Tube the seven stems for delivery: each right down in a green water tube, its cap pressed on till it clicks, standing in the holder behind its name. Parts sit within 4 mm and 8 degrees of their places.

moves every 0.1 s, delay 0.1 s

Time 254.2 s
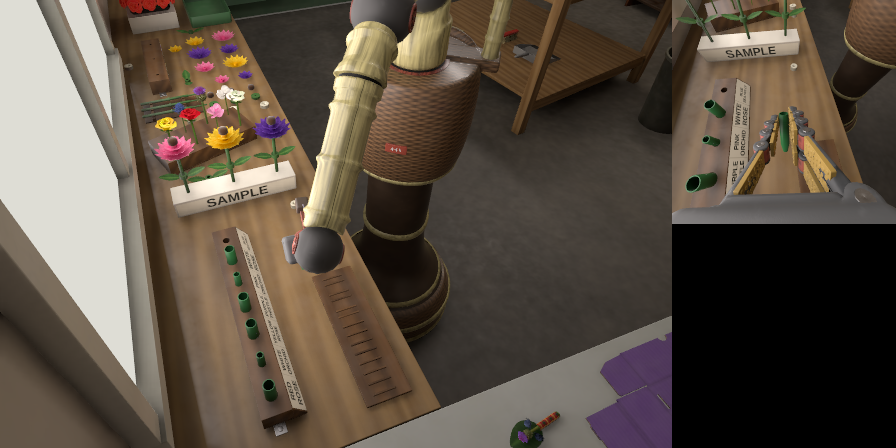C547 R476697422476570567594499534015e520583454

R460493525516469512500
R459495523515469513500
R459498522513469514500
R460499519511468515500
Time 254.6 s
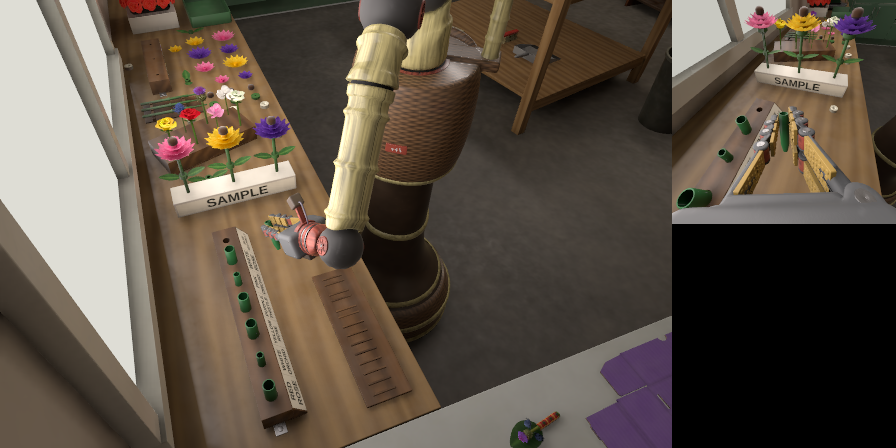C547 R463695430444553564576500565015e523582456

R462501517510469516500
R464502515508471516500
R469504511505474515500
R474505509503478512500
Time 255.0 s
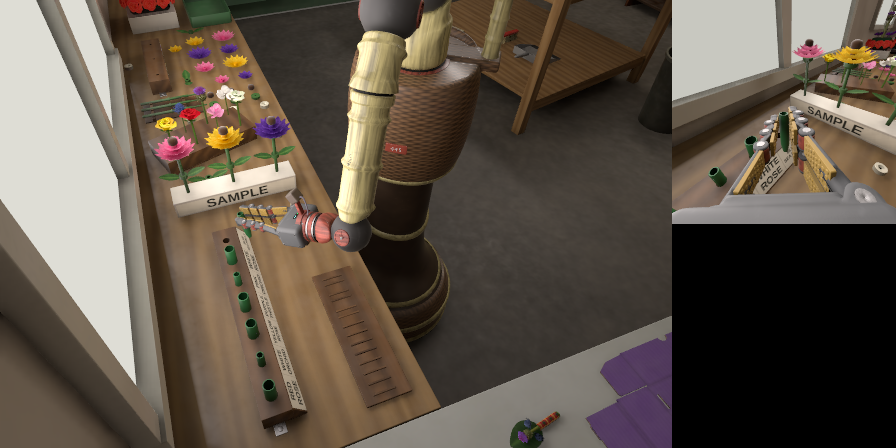C547 R445695438411527538539500592015e523585460

R480505506502482510500
R485504504501486508500
R490503503500490506500
R494502502500493503500
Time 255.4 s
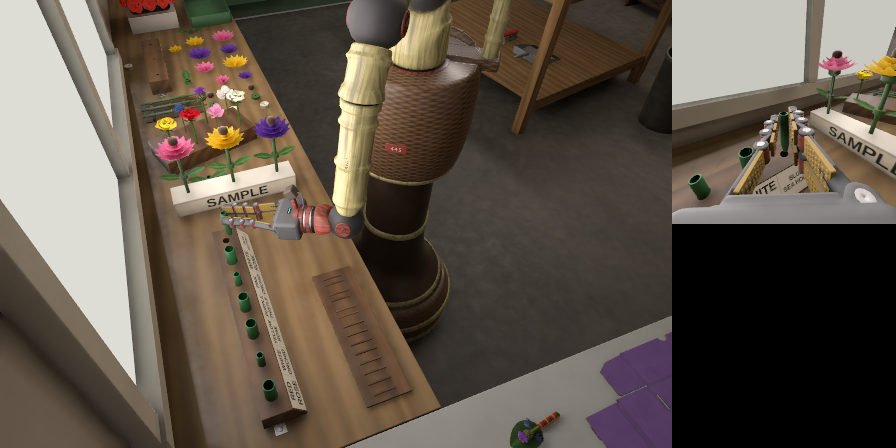C547 R437697440402513517517500599015e518590464

R497500501
R499499500500499501500
R500498501
hold
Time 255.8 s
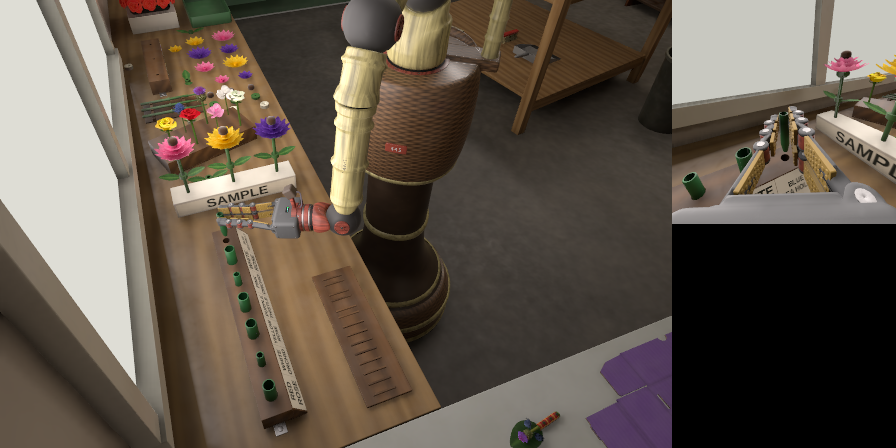C547 R434698441401509509509500600015e516592465

hold
Re502504506
hold
hold
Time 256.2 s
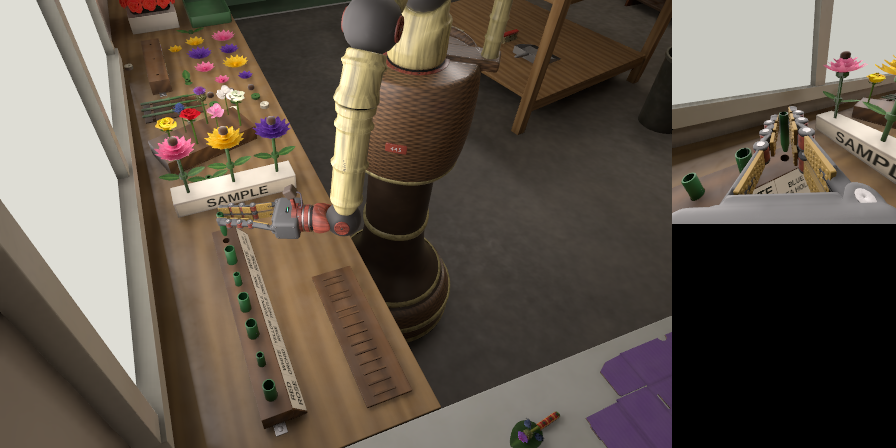C547 R434698441401509509509500600015e516593465

R500501500
R500505499
R500510500
R500514501
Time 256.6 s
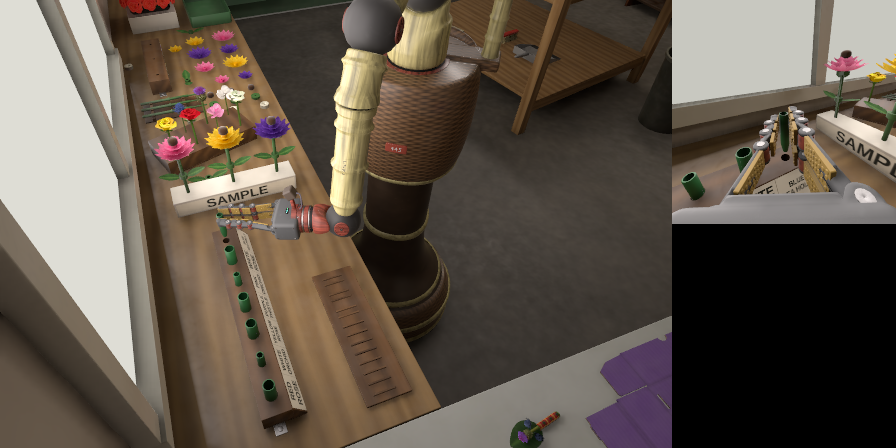C547 R434699440401509509509500600015e516594465

R500515502
R501514502
R501513501
R501513501
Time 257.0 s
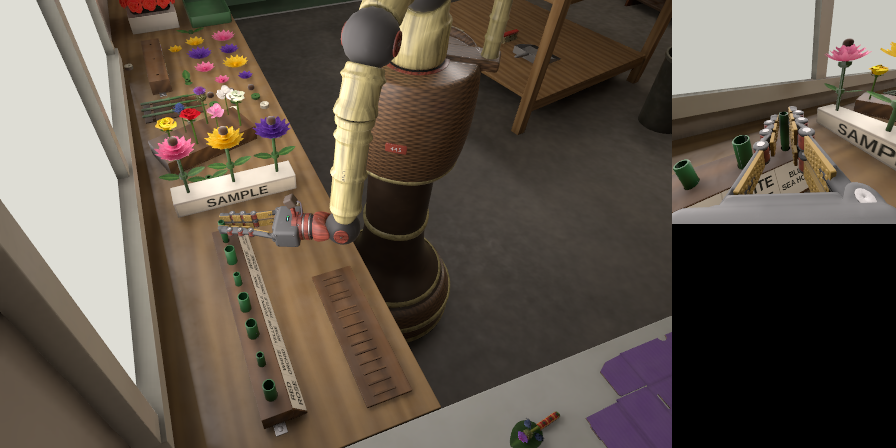C547 R434705440401508509509500600015e516600464

R500514501
R500514501
R500510501
hold
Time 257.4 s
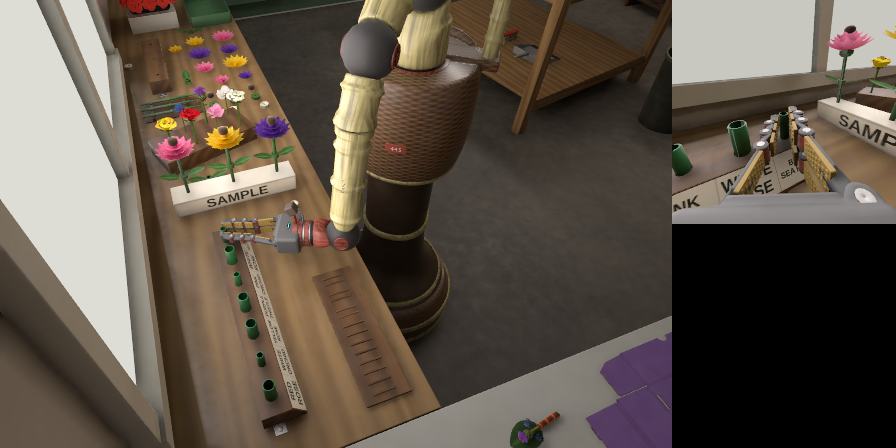C547 R434711440401509509509500600015e516606464

hold
hold
hold
R501498501500500500512
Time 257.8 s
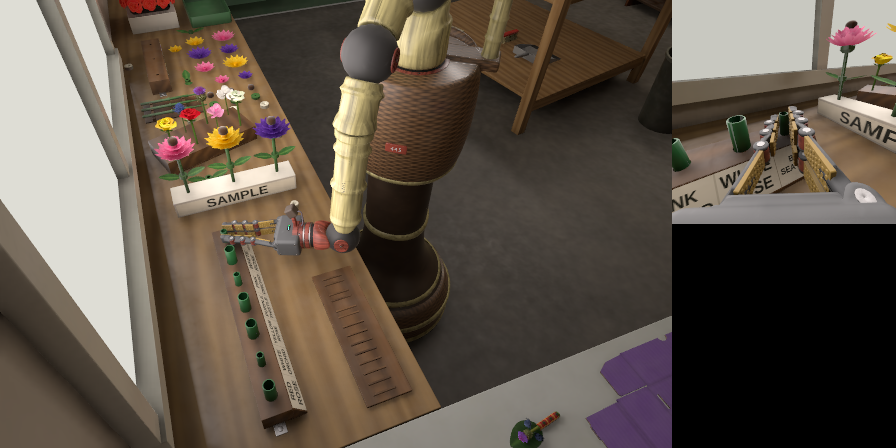C547 R434713440401509509509500600015e516607464

hold
hold
R500499501
hold
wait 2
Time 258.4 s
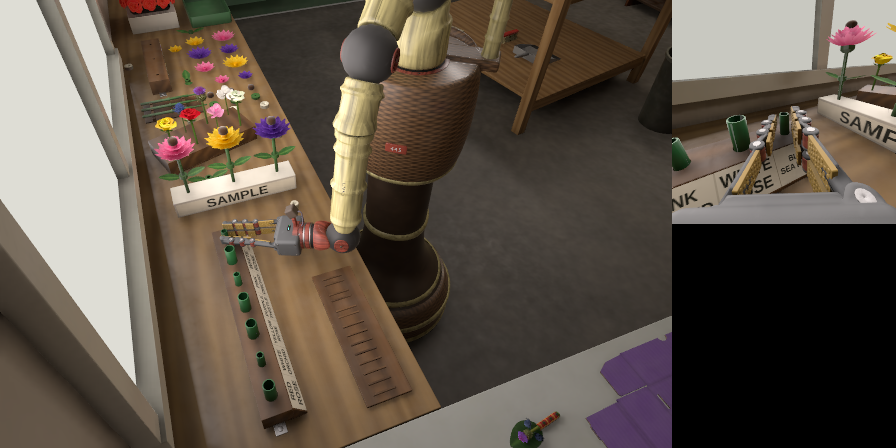C547 R434713440401509509509500600027e516607464

hold
R502497501
R509492500e507498502
R516485500500500500509
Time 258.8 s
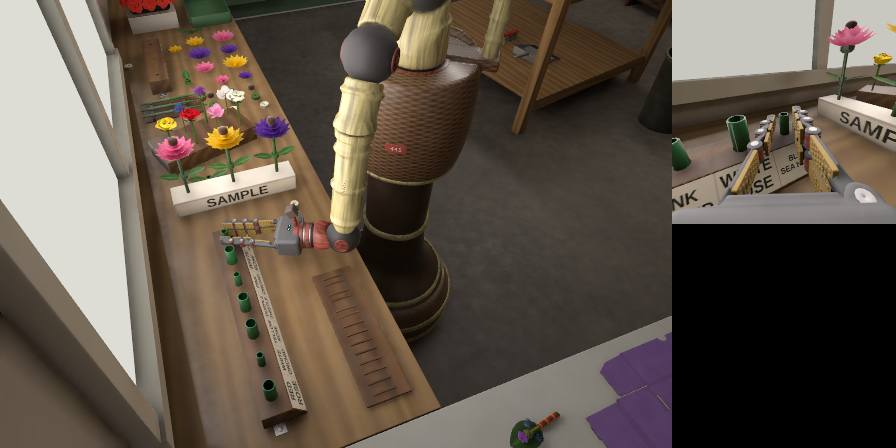C547 R435713440401509509509500600027e516607464

R519475500499502498500
R514467503499505495500
R503453509498509491500
R490444517498512489500
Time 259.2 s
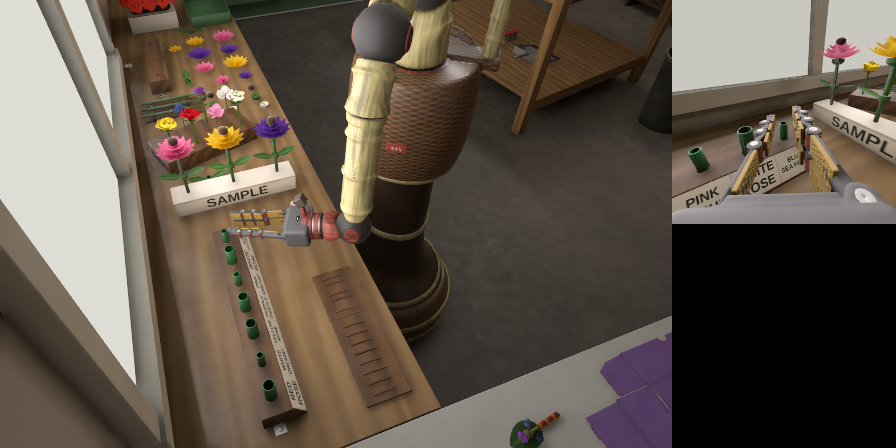C547 R441703441402513512512500599031e521597464

R477441526497514487500
R469446533497514486500
R463452538496514487500
R460456541496514487500
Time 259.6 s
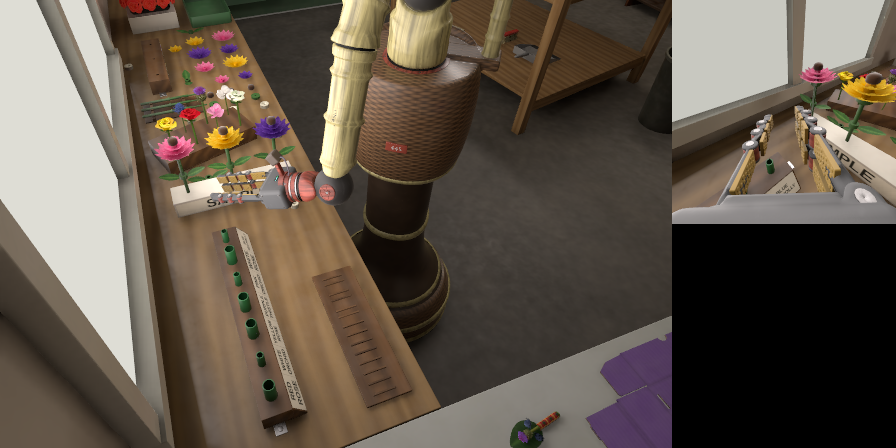C547 R434684449408529526527500596036e517569472

R459461544495514487500
R459464546494514488500
R460469550494514488500
R460472552494514488500
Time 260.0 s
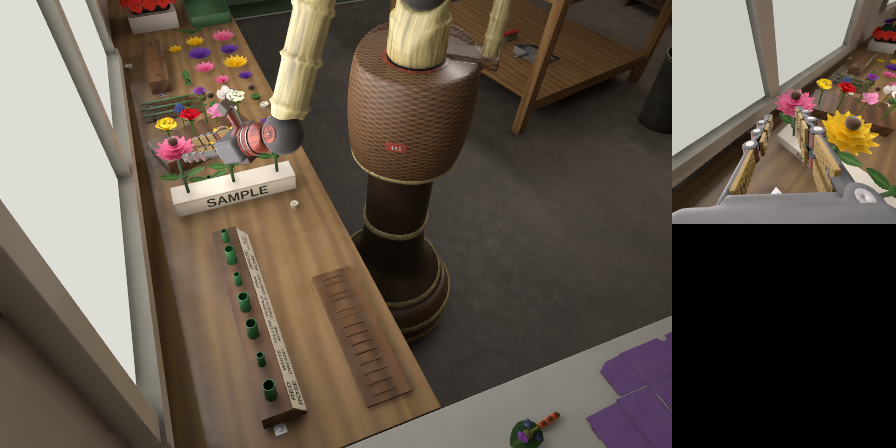C547 R416667468422548540546501589036e507549487

R461476554493514489500
R463480555492514489500
R465484557492514489500
R466487558491514490500
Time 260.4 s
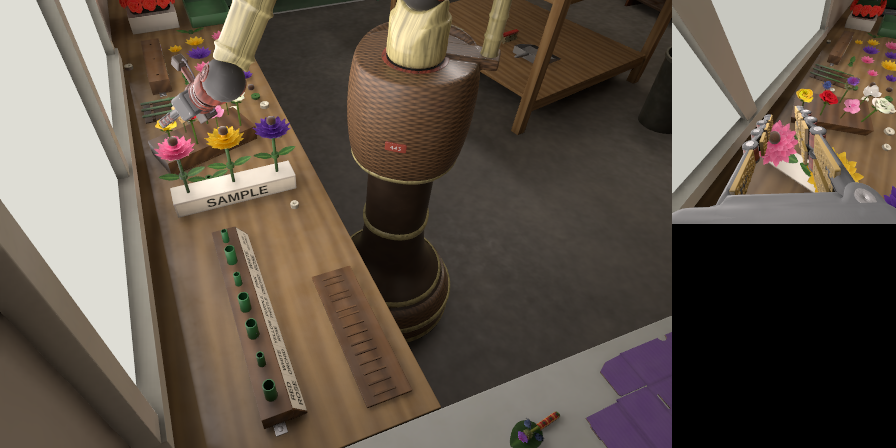C547 R400659489440564547562500578036e498539501

R469492560490514490500
R471496562490514490500
R474500563489514491500
R476504564489515491500
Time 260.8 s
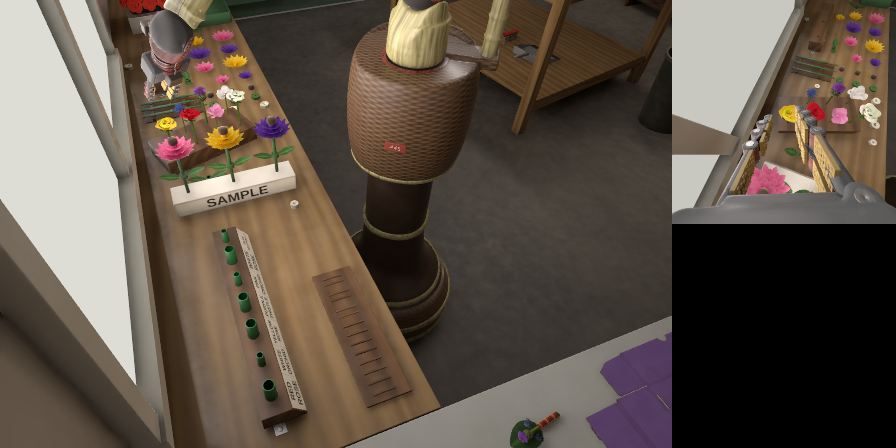C547 R386657513460578547576500565036e487535515

R480509564488515492500
R483514564488514492500
R487520563487514494500
R489524562487514494500
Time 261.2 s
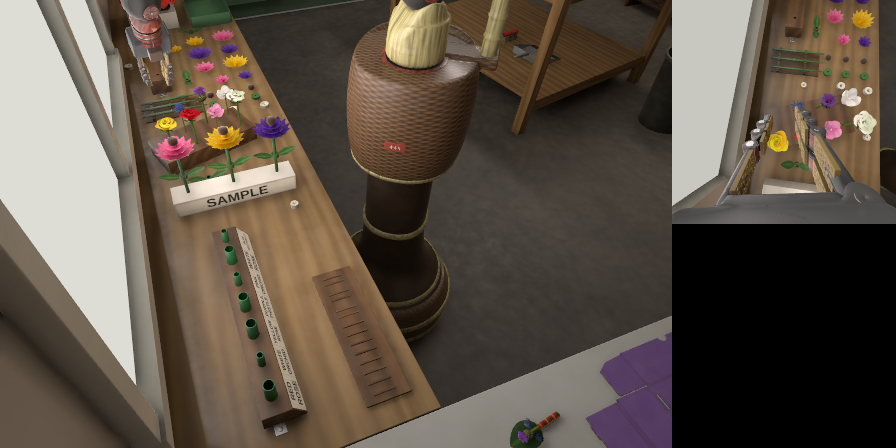C547 R377662539479590539588500548036e476537530

R493530560487514495500
R495535558487514495500
R499542553487514496500
R501546549487513497500
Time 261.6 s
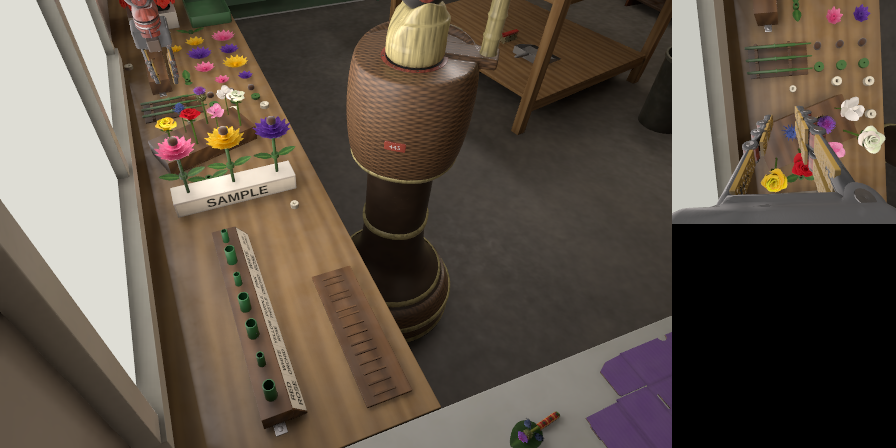C547 R374675562493597525595499530036e465545546

R504550541488512498500
R505550534489511499500
R505547523491509500500
R504541516493507500500
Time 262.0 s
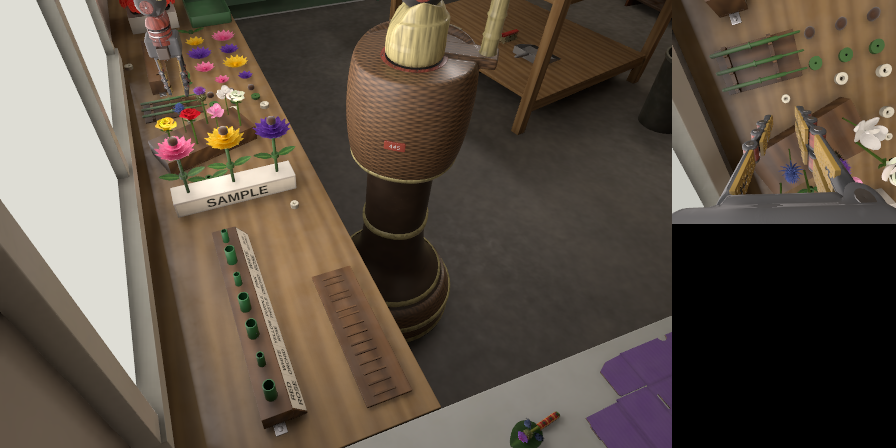C547 R374693577499599510599499515036e457559561

R503532509494505500500
R503525506496504500500
R502517503497503501500
R502512502498502501500
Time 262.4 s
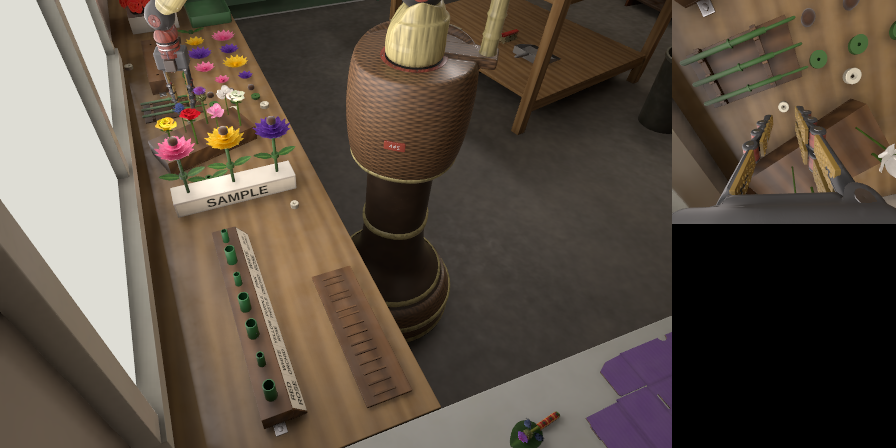C547 R375709582501600501600499507036e454570567

hold
R502501501
hold
hold
hold
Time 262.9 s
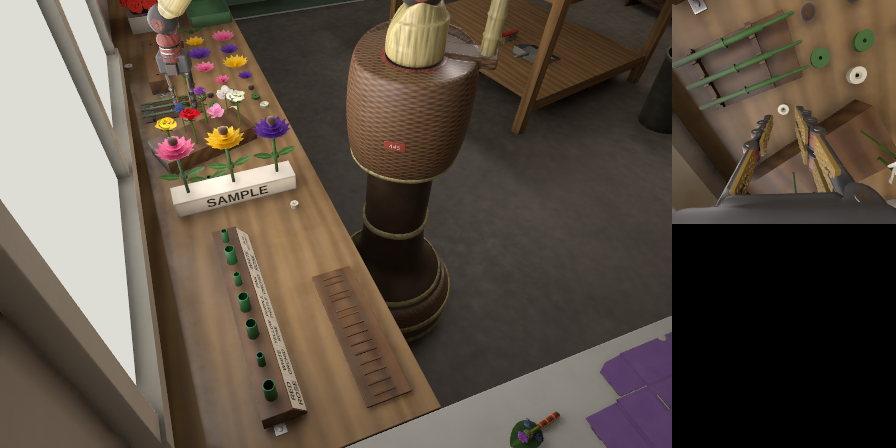C547 R375712582500600500600500506036e453572568

hold
R503498500
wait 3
R500505501500501500496
R500514502
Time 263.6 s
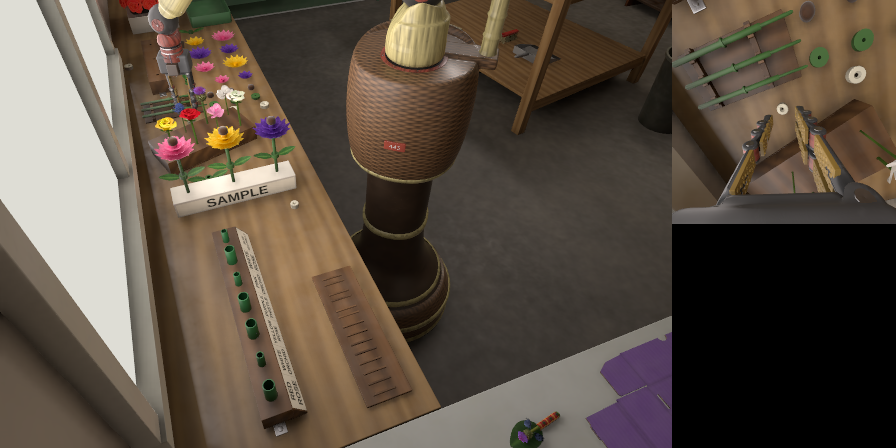C547 R376712582500600500600500506036e453572568

R501522503
R500524503
R501521502
R502515501
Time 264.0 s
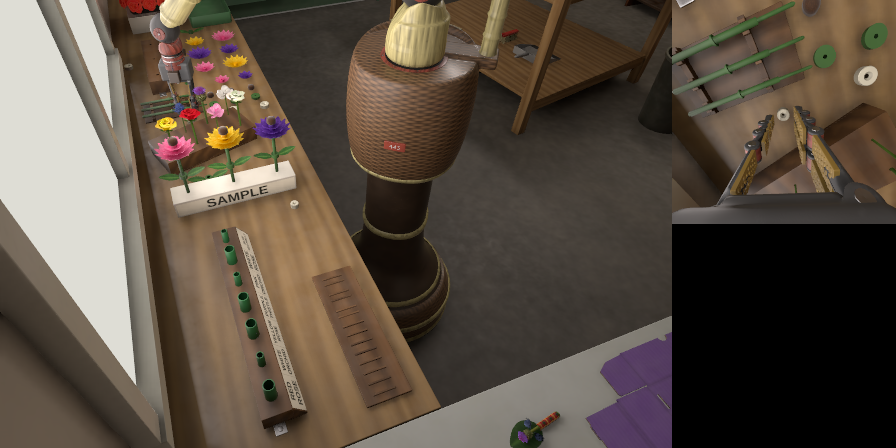C547 R375720583500600500600500505032e451578569

R501506500
hold
hold
R502498501500500500481
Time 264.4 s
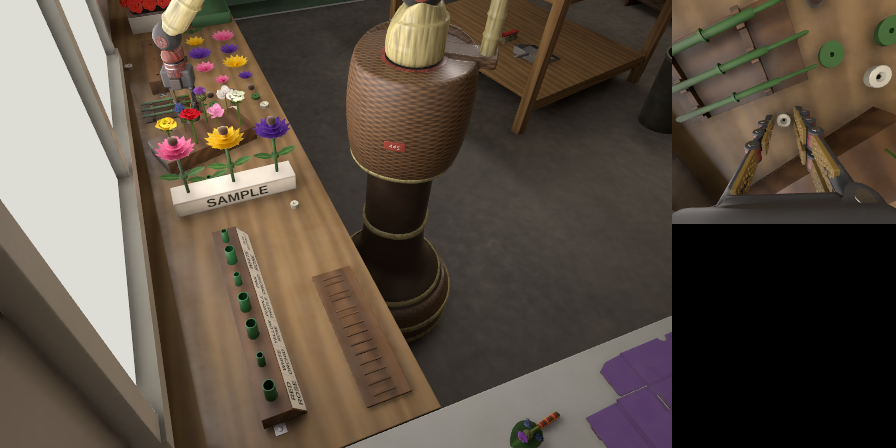C547 R375724583500600500600500505032e450582569

hold
hold
hold
hold
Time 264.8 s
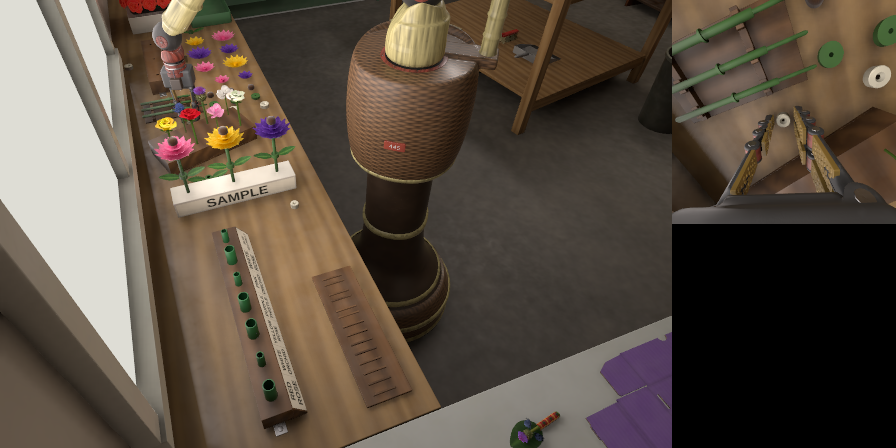C547 R375724583500600500600500505032e450582569

hold
hold
hold
hold
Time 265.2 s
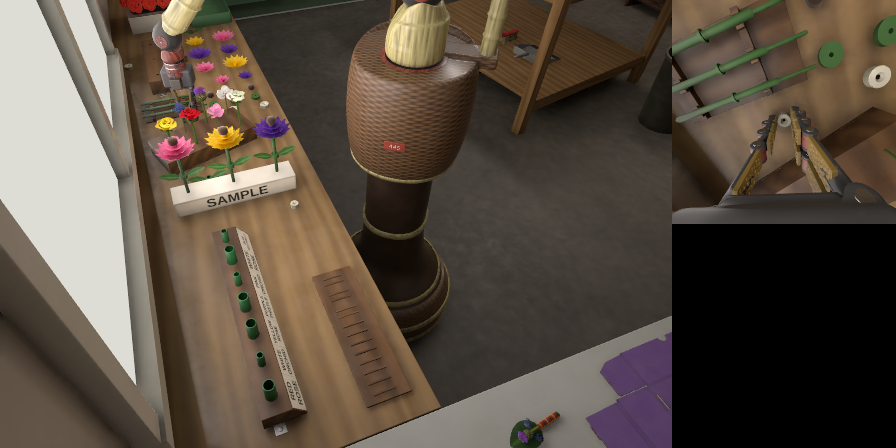C547 R375724583500600500600500505022e450582569

hold
R501498500500500500490
hold
hold
hold
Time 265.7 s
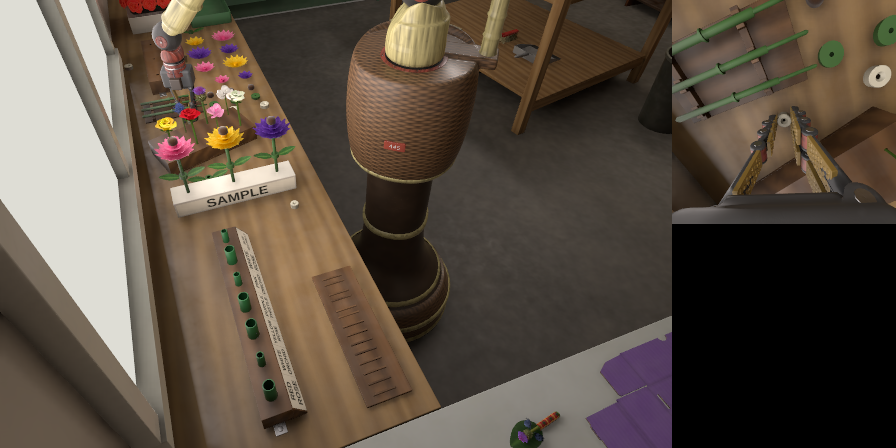C547 R375724583500600500600500505021e450582569

hold
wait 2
R501486500
R501472499500499500500
R500452495500498500500
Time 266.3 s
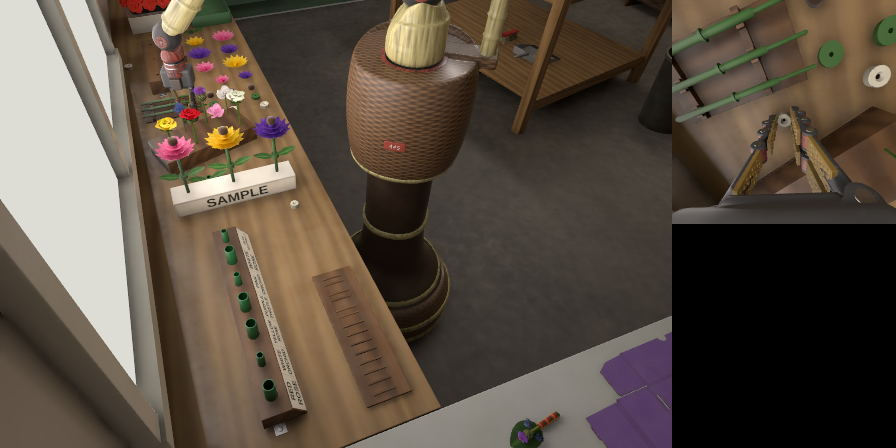C547 R375723583500600500600500505021e450581569

R501441488500497500500
R500434477500496500500
R500436468500495499500
R501441460499495499500
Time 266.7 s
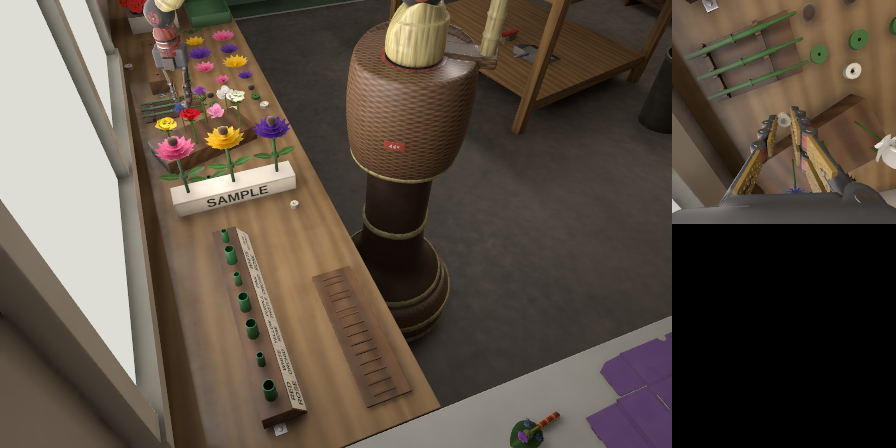C547 R375702578499600500600501508021e455565565

R502445455499495499500
R504450449499495499500
R507454445500494499500
R510459442500494499500
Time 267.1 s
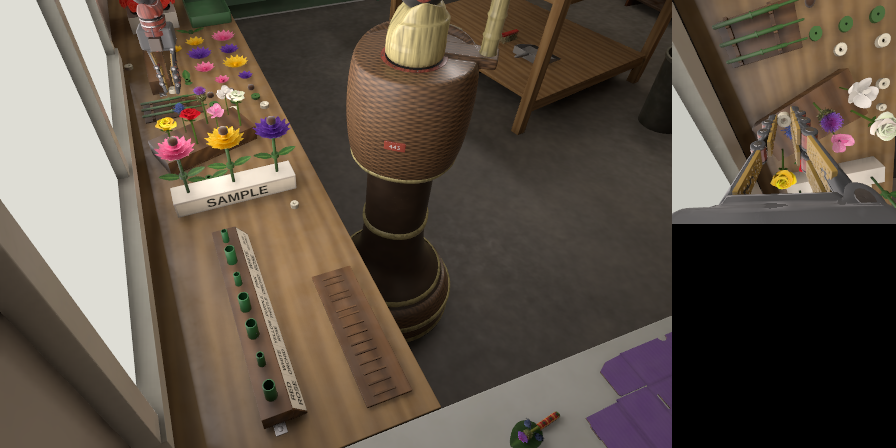C547 R375681560500600500599500515021e461550556

R512462440499495500500
R514466439499495500500
R516470437499494500500
R519476436500494499500
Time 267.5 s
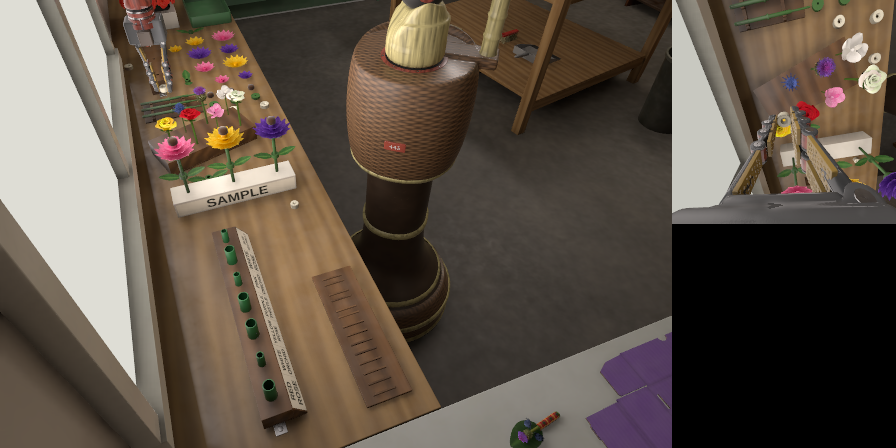C547 R379668539500600500598500522021e468540544

R521479435499495499500
R525484435499495499500
R527487436499494500500
R529492436499494500500
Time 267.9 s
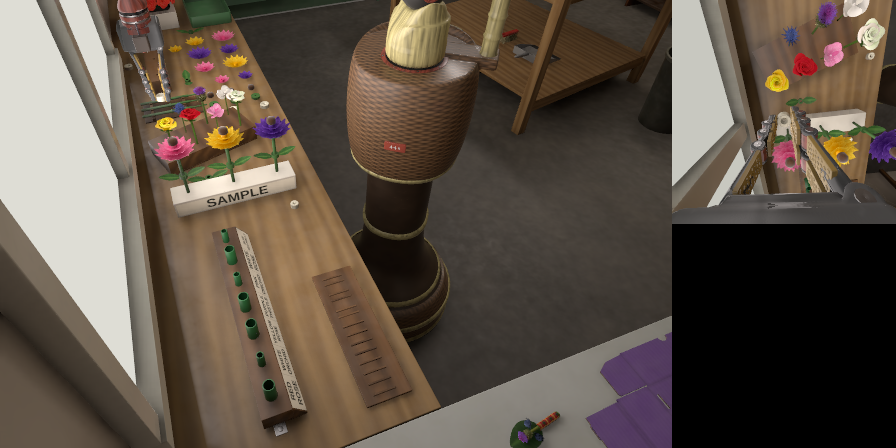C547 R387658510500600500595500530021e475534532

R531496437499494500500
R533502438499495500500
R535505439499495500500
R537511441500495499500
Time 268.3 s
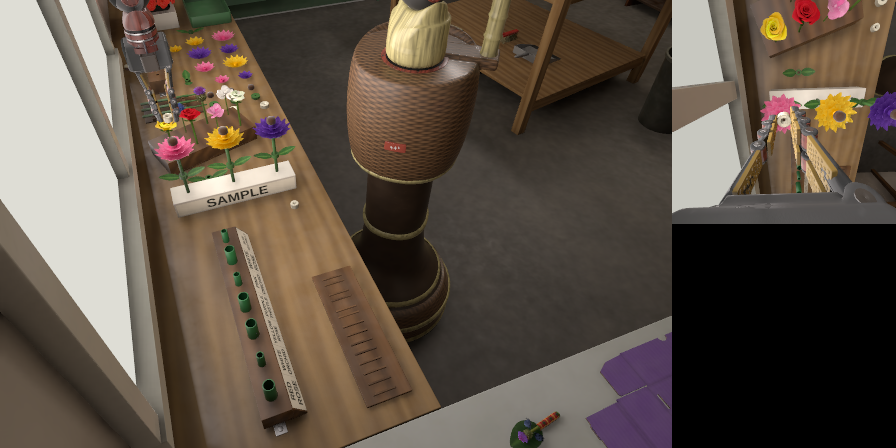C547 R399657484500600500593500538021e482532520

R538516444500494499500
R539522447499494500500
R538527450499494500500
R538534455499495500500
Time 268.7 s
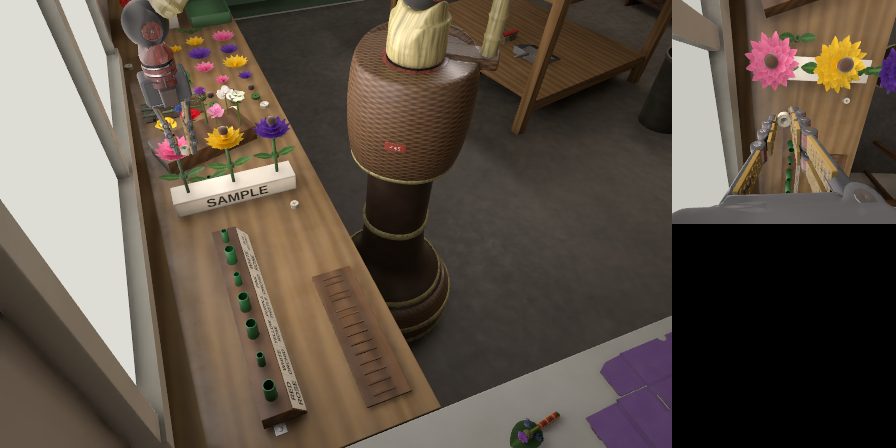C547 R414663461500600501589499545021e486534508

R535539460499495500500
R528541470499495500500
R521539479499496500500
R514534489499497500500
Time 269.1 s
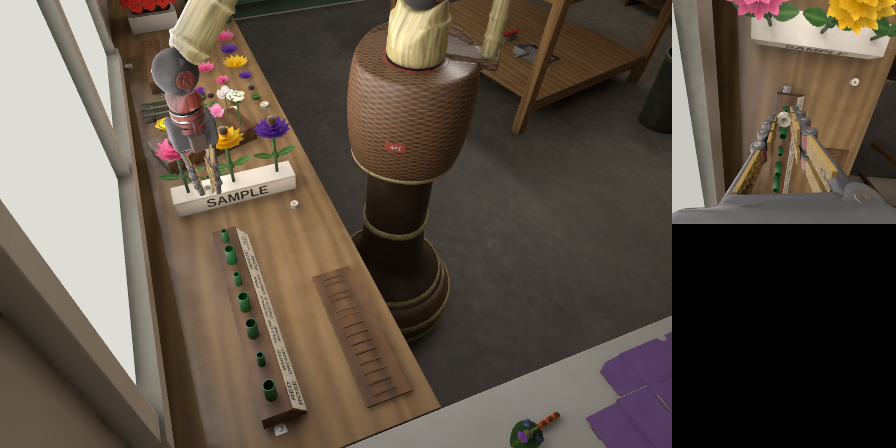C547 R427679444500600501586499551021e489541496

R509528495499498500500
R504518498
R503513500499499500500
R502505499
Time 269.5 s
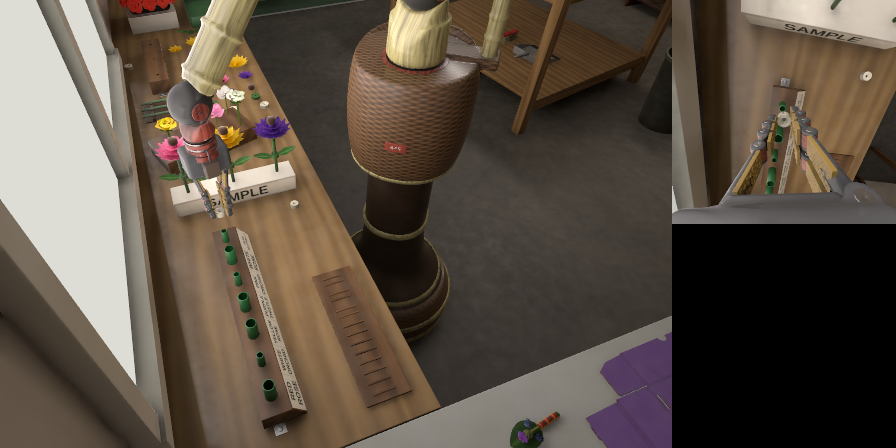C547 R431691441501600501584499554021e487548492

hold
hold
hold
R500509501
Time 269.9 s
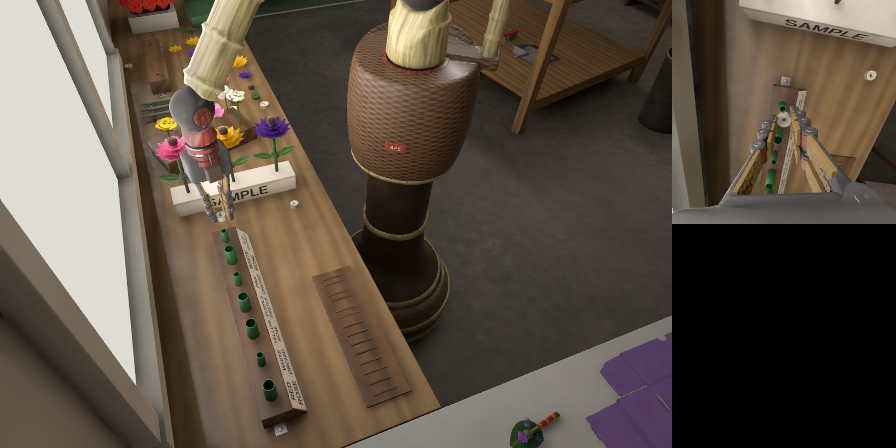C547 R431693441500600500584500554021e487549491

R499519500
R500527500
R500523499500500501500
R501517501
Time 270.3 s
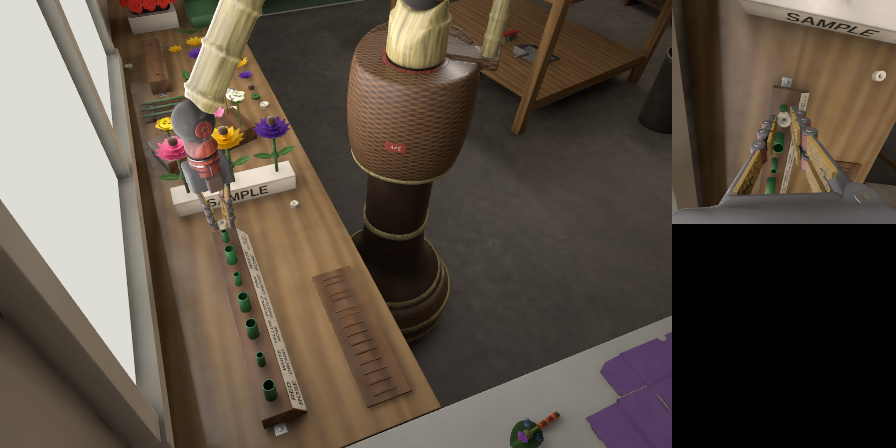C547 R430701440501600500584499554021e484554489

R502510502
R501506501
R501505501
R501503500
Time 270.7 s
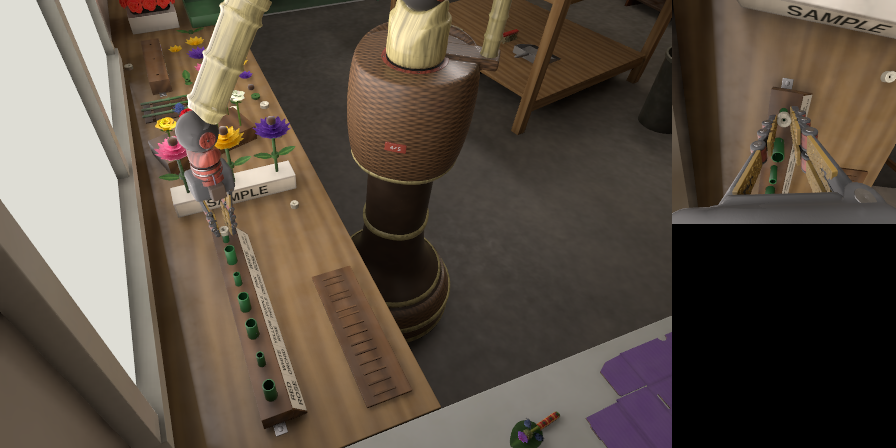C547 R430706440500600500584500554021e483558488

hold
hold
R501498501
hold
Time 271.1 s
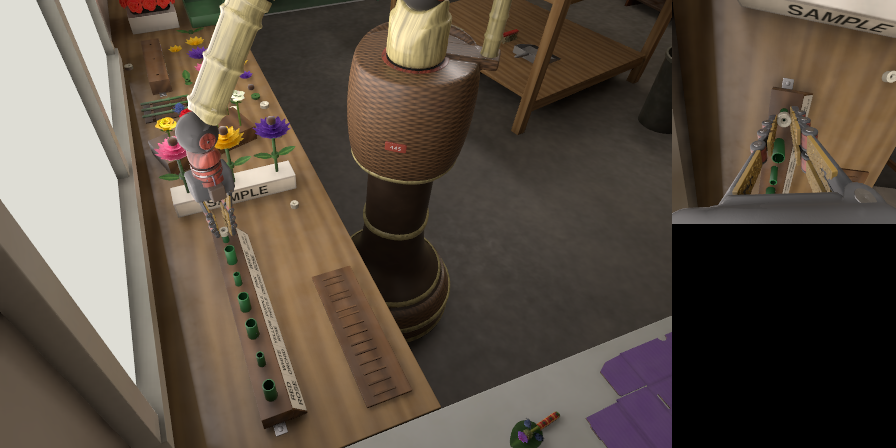C547 R430706440500600500584500554021e483559488

hold
hold
R502498501500500500513
hold
hold
